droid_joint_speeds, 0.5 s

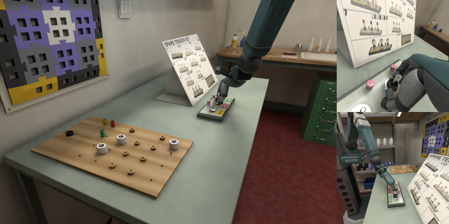R joints 55 48 109 -17 28, 419 -462 34, 29 7 -95, 23 -97 0, 17, tips 17 25 106, 18 68 108, 7 44 69. Torso joints 655. Base. Camera 316 395 375, 32 -85 -42, -93 -36 0

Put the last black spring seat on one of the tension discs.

[0.00, -0.07, 0.03, 0.04, 0.00, 0.82, 0.000, -0.002, 0.000, 0.000, 0.002, 0.000, 0.000, 0.000, 0.005, 0.000, 0.000, 0.000, 0.000]
